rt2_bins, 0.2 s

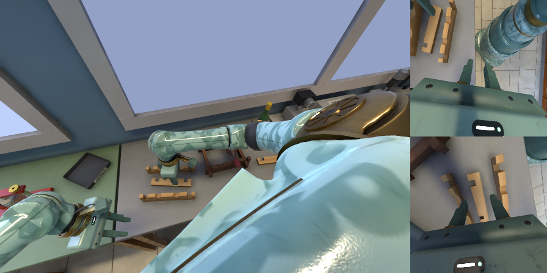R 374 -165 84, -6 0 -100, -69 73 4, 51. L 324 57 156, -31 -36 -88, -74 67 -2, 26. Base. Head -45 52. Camera 99 -53 688, 44 -43 -79, -71 -71 0

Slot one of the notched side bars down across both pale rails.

0 129 129 117 124 125 128 136 127 129 129 128 128 128 195 128 128 128 128 128
